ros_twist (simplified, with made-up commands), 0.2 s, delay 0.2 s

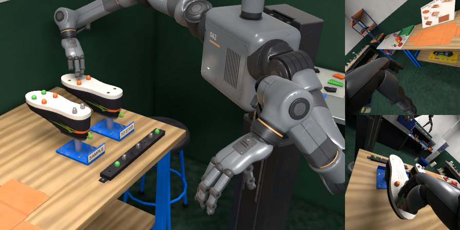R 409 -594 195, -1 -1 -100, 7 100 -1, 9, tips 15 33 123, 24 57 124, 6 61 124, -13 42 57. L 412 472 383, 0 0 -100, -100 0 0, 96, tips 17 13 122, 29 -106 123, 6 -107 125, -18 -107 121. Base. Camera 878 1079 978, -42 -77 -49, -89 45 5

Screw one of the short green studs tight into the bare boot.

right_twist: {linear: {x: -0.001, y: 0.003, z: 0.011}, angular: {x: 0.00, y: -0.01, z: -0.59}}
right_gripper: {position: 0.011}
right_thumb: {thumb_x: -0.010, thumb_y: -0.030, thumb_z: 0.005}
right_index: {index_x: 0.000, index_y: 0.015, index_z: 0.000}
right_middle: {middle_x: 0.000, middle_y: 0.015, middle_z: 0.000}
right_ring: {ring_x: 0.000, ring_y: -0.009, ring_z: -0.001}
left_twist: {linear: {x: 0.000, y: 0.000, z: 0.000}, angular: {x: 0.00, y: 0.00, z: 0.00}}
left_gripper: {position: 0.096}
left_thumb: {thumb_x: 0.000, thumb_y: 0.000, thumb_z: 0.000}
left_index: {index_x: 0.000, index_y: 0.000, index_z: 0.000}
left_middle: {middle_x: 0.000, middle_y: 0.000, middle_z: 0.000}
left_ring: {ring_x: 0.000, ring_y: 0.000, ring_z: 0.000}
cmd_vel: {linear: {x: 0.000, y: 0.000}, angular: {z: 0.00}}
